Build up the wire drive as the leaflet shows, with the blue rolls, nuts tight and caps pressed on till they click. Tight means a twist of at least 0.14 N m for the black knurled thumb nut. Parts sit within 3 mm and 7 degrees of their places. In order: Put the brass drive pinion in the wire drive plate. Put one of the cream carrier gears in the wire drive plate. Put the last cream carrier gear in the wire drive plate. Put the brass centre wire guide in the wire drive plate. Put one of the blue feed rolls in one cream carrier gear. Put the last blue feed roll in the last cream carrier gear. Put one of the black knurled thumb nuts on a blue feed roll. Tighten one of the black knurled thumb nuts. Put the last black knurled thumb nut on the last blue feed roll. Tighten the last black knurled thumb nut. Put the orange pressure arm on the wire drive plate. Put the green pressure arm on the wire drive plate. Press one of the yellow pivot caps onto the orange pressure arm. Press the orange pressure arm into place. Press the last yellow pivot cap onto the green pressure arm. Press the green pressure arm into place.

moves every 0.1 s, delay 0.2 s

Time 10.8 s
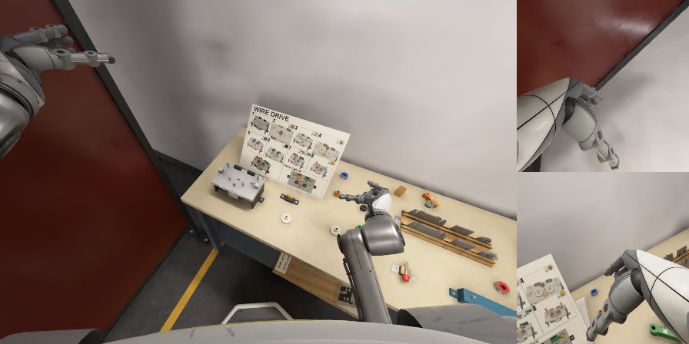C551 R585646347472557577593497537071t509490633i517608636m507547580r489544571e571642215 L421536352551510585585507448104t509510633i525388635m506387635r489387631e349569259

hold
hold
hold
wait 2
R501499498
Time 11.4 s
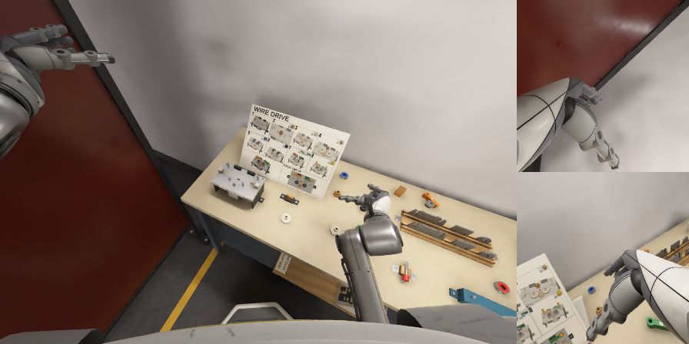C551 R585647347472558577594500534071t509490633i517608636m507547580r489544571e569643215 L421536352551510585585507448104t509510633i525388635m506387635r489387631e349569259

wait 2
R501500500t500502500i499503499
R500505504498500500500t501506501i500499500e511500507
R499512510495500499500t502509501i500496500e523500514
R501527517494500498500t502510500i500493499e531499520
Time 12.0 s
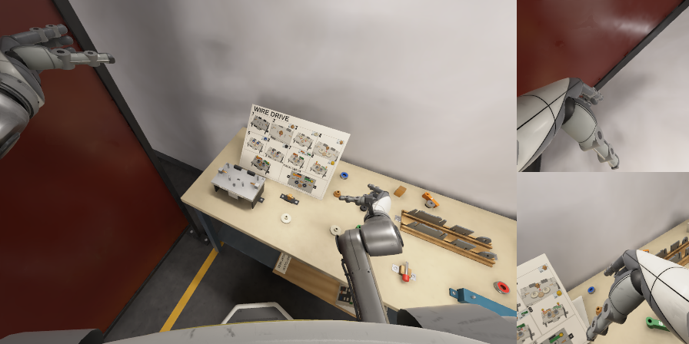C551 R585647347472558577594500534070t509490633i517608636m507547580r489544571e569642215 L421536352551510585585507448104t509510633i525388635m506387635r489387631e349569259

R504541522494500498500t502510500i500496499e522500523
R507548525494500498500t502510500i500497498e509502526
R508547525494500499500t502510500i500496499e501504529
R509543523494500499500t502511500i500492500e500503529
